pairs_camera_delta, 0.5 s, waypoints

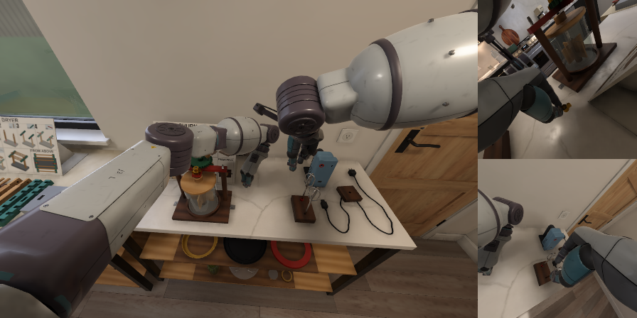R 184 10 537, -1 76 65, 75 -43 50, 10, tips 21 36 154, 23 80 155, 9 54 93. L 43 116 815, -4 81 59, 47 -50 73, 0, tips 21 -49 153, 25 -67 155, 8 -54 83. Base. Head 4 41. Camera 676, 0 -76 -65

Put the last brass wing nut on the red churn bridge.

R: position x=-1 y=+0 z=+0 rotation rx=+0.0 ry=+0.7 rz=+0.4 grip=+1 thumb thumb_x=+1 thumb_y=+0 thumb_z=-1 index index_x=+0 index_y=+0 index_z=+0 middle middle_x=+0 middle_y=+0 middle_z=+0 | L: position x=-10 y=-72 z=-67 rotation rx=-0.1 ry=-11.3 rz=-9.6 grip=+1 thumb thumb_x=+2 thumb_y=-15 thumb_z=-5 index index_x=+2 index_y=+15 index_z=-6 middle middle_x=+0 middle_y=-1 middle_z=-4 | base forward=+0 left=+0 turn_left=+0.0
